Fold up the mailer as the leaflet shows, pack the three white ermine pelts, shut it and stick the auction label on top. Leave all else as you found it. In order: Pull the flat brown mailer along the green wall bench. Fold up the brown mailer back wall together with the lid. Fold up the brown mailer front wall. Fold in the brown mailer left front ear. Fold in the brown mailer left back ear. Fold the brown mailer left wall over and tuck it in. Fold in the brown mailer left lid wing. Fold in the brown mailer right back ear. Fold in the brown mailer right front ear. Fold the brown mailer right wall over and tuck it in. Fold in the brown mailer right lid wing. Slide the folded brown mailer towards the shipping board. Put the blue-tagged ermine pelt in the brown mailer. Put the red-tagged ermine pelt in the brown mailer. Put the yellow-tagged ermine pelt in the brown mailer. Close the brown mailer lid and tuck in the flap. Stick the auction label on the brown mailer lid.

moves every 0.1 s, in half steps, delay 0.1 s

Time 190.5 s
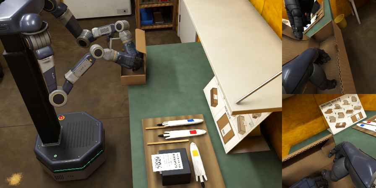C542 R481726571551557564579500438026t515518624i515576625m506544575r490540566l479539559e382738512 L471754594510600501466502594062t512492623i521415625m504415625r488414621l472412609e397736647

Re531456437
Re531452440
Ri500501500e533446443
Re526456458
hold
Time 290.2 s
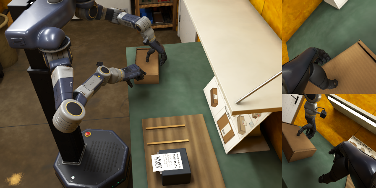C542 R484723520532589532574455551055t515498625i516592627m506543574r490540566l479539559e422669419 L505742585474597501404474505065t515494624i521413625m504413625r487413621l473410609e450701651

R548484403501476513500t500502499i500500498
R547484405503478511500t500503499 Lt504495501
R541484404503480509500t500504500i500508498e490434510
R533486402504486504500t500502500i500507499e475478500
R521490399506494503500t500507500i500495500m500500499r500500499l500500499e466504494
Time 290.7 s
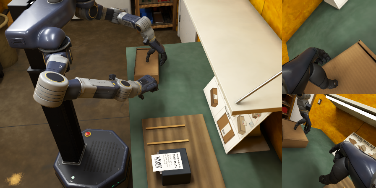C542 R496719493518591538567460563054t515502624i515599626m506544575r490540566l479539559e415645419 L505742585474597501404474505066t515494625i521413625m504413625r487413621l473410609e450701651

R509494397507500499500t500505500i500496500r500501500l501500500e453518489
R497496397510508493500t500505500i500490499e442528489
R486498397511516489500t500501500i500498500l500500501 Lt504495500
R480500396512520486500t500506500i500496500r500500499l500500499
R478500396512524486500t500504500i500496500m500500501r500499500l500500501
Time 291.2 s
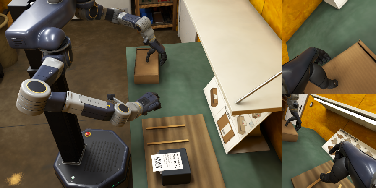C542 R495718461530584545570448550042t515510624i515589626m506544574r490541566l479539559e398653417 L505742585474597501404474505065t515493624i521413625m504413625r487413621l473410609e450701651

R476502398513526485500t500505500i500490500l501500500 Lt504495500
R475502399513526485500t500504500i500491500l500500501
R475502399513526485500i500496500
R476500398513524485500t500503500i500495500
R476500398513524485500t500503500i500495500
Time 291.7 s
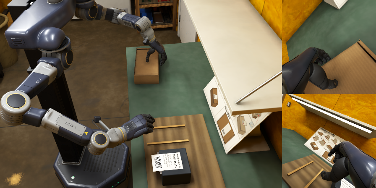C542 R489718432553572545570433525031t515515624i515578626m506544575r490540566l479539560e380667420 L505742585474597501404474505065t515493624i521413625m504413625r487413621l473410609e450701651

R475502399513526485500t500503500
R478508405513526485500t500504500i500495500
R483532419510522487500t500504500i500496500
R493558438507516490500t500504500i500495500
R505582468503508494500t500504500
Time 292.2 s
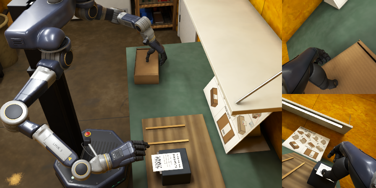C542 R486727409569560539564423505022t515520624i516571626m506544575r490540566l479539560e378682423 L505742585474597502404474505065t515493624i521413625m504413625r487413621l473410609e450701651

R510588493t500504500
R507556504i500495499m500500499r500500499l500500499
R501516504i499500500r500501500 Lt505495501
hold
hold
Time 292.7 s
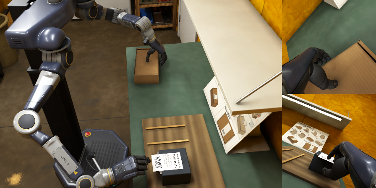C542 R487737410569560539564423505018t515523624i515569626m506544574r490540566l478539559e383690424 L505742585474597502404474506065t515494624i521413625m504413625r487413621l473410609e450701651

Rm500500501l501500500
Lt505495500
R501498501
R501496504
R500496503
hold
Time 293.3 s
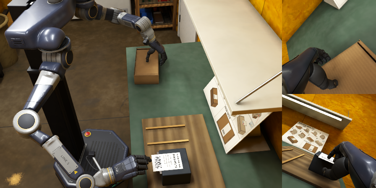C542 R488737410569561539564423505018t515524624i515570626m506543575r490541566l479539559e383690424 L505742585474597502404474506065t515494624i521413625m504413625r487413621l473410609e450701651

hold
R501500501
R517500503
R532498505 Lt506495500
R538498505
R534498503
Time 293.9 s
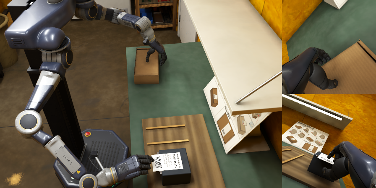C542 R493737410569561539564423505018t515524624i515570626m506543575r490541566l479539559e388690423 L505742585474597502404474505065t515494624i521413625m504413625r487413621l473410609e450701651

R521498502 Lt506495501
hold
R499500501
Rt500504500i500494500 Lt506494501
hold
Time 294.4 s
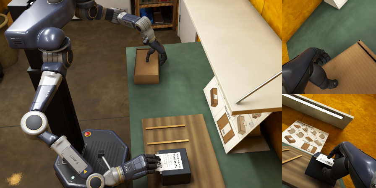C542 R497737410569561539564423505017t515524624i515569626m506543575r490541566l479539559e390691423 L505742585474597502404474506065t515494625i521413625m504413625r487413621l473410609e450701651

Rt499504500i500493500
Rt500504500i501493500
Rt500504500i501493500
Rt500504500i501493500 Lt505495500
Rt500504500i501493500
